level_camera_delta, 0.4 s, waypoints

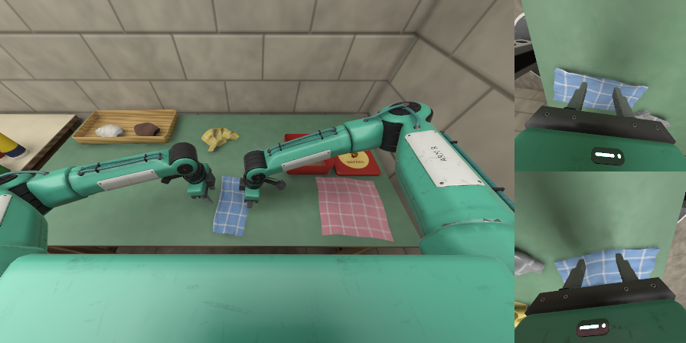R -27 604 305, -12 99 1, -4 0 -100, 58. L -175 576 305, 14 99 -1, 0 1 100, 50. Base. Head 0 54. Camera 660, 0 81 58, 100 0 0

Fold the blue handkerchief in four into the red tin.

R472541496501501500500 L500500500 B500500500
